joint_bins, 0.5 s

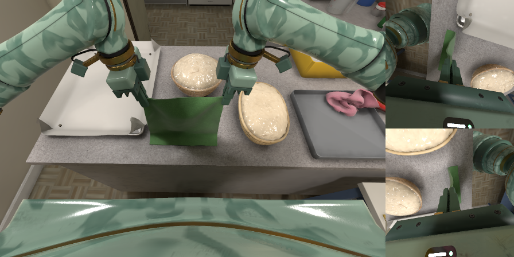R joints 78 31 -72 112 128 -122 29, 395 -89 204, -4 11 -99, -100 -3 4, 3. L joints 71 38 -62 117 131 -129 32, 388 130 204, -5 -14 -99, 100 2 -5, 3. Torso joints 428. Base. Head 0 60. Camera 105 0 549, 50 0 -87, 0 -100 0

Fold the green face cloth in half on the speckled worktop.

111 117 133 91 106 131 95 0 111 114 134 91 104 129 95 1 128 128 128 128 128 128
